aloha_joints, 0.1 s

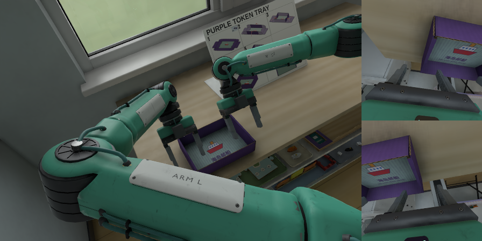R joints 81 -3 -91 67 -59 98 -107, 479 138 68, -65 2 -76, -3 -100 0, 80. L joints 103 50 -123 94 121 -99 35, 484 349 67, -64 1 -77, -3 -100 1, 80. Torso joints 501. Base. Camera 110 440 633, 67 -17 -72, -42 -89 -18
[1.800, 0.875, -2.139, 1.632, 2.113, -1.736, 0.608, 0.72, 1.422, -0.055, -1.596, 1.164, -1.036, 1.711, -1.865, 0.73, 0.501, 0.000, 0.000, 0.000]

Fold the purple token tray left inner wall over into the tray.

[1.923, 0.949, -2.121, 1.720, 2.068, -1.723, 0.636, 0.76, 1.526, -0.008, -1.575, 1.292, -1.075, 1.679, -1.789, 0.77, 0.501, 0.000, 0.000, 0.000]
